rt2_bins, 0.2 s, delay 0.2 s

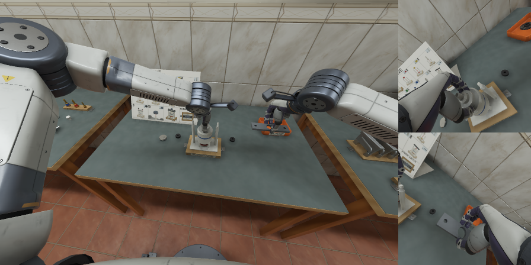R 528 -247 202, 0 0 -100, 100 -7 0, 32, tips 14 21 125, 23 68 126, 6 68 125, -10 43 56, -22 41 51. L 569 2 149, 0 0 -100, -100 8 0, 35, tips 16 -20 124, 24 -70 126, 6 -71 125, -10 -43 56, -22 -42 50. Base. Head 3 45. Camera 131 5 541, 71 4 -70, 6 -100 0

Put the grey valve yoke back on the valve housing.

0 128 128 128 128 128 128 210 128 128 128 128 128 128 128 128 128 128 128 128 128 128 128 128 128 128 128 128 128 102 128 134 128 128 120 127 128 121 128 128 129 131 128 129 130 128 128 128 128 128
